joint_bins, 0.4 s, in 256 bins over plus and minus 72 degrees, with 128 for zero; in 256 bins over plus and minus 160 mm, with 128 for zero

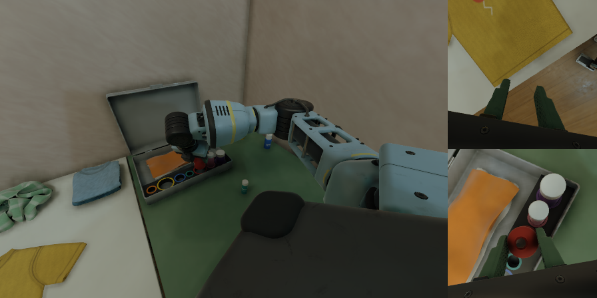R joints 114 56 -87 105 60 -101 116, 544 -392 861, 17 -44 -88, -94 -35 -1, 41. L joints 130 70 -86 132 90 -91 -9, 424 296 947, 21 -1 -98, -92 -34 -19, 37. Torso joints 351. Base. Head -53 37. Camera 185 -69 1266, 48 -64 -60, -80 -60 0

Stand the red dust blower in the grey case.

127 127 128 127 127 129 128 71 128 128 128 128 128 128 128 86 128 128 128 128 128 128
